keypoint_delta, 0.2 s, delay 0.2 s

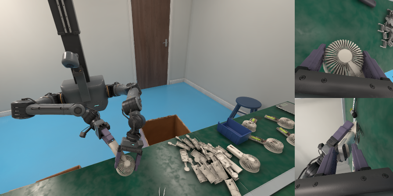R -201 525 510, 67 20 -71, -14 98 14, 37. L -116 584 414, -26 81 -52, -93 -35 -8, 82. Base. Camera 1452, -2 48 87, 100 3 0

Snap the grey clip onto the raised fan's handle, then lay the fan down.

R484495515501500501501500501 L500499500509504501491497499
